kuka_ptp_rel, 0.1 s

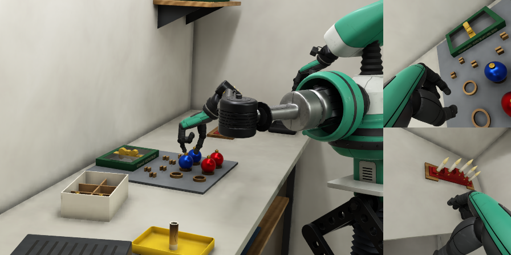R joints -3 125 25 124 95 -55 54, 471 -239 237, 0 0 -100, 100 0 0, 96, tips 15 -12 123, 21 106 124, 4 106 125, -13 107 122, -28 104 102. L joints 71 89 -63 134 50 -85 83, 434 359 112, 3 3 -100, -80 -60 -4, 11, tips 15 -29 125, 15 -65 126, 7 -43 74, -10 -40 66, -22 -39 60. Torso joints 236. Base. Camera -927 1533 609, 74 -64 -23, -65 -76 4

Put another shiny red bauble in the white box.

L: PTP_REL {A1 -0.19, A2 -2.70, A3 0.20, A4 0.20, A5 -0.56, A6 -0.25, A7 -0.58}
L: GRIP(10.4)
